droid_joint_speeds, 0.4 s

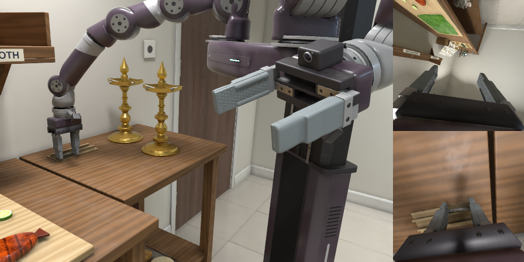R joints 19 94 4 42 2 40 32, 540 -345 26, -1 3 -100, 80 60 1, 49. L joints 84 23 48 119 -73 -75 -2, 294 428 331, 94 13 -31, -18 98 -13, 94. Torso joints 885. Base. Camera 447 713 403, -31 -91 -28, -95 30 5

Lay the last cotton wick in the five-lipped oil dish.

[0.08, -0.17, 0.08, 0.15, 0.28, -0.16, 0.58, 0.51, 0.00, 0.00, 0.00, 0.00, 0.00, 0.00, 0.00, 0.00, 0.000, 0.000, 0.000, 0.000]
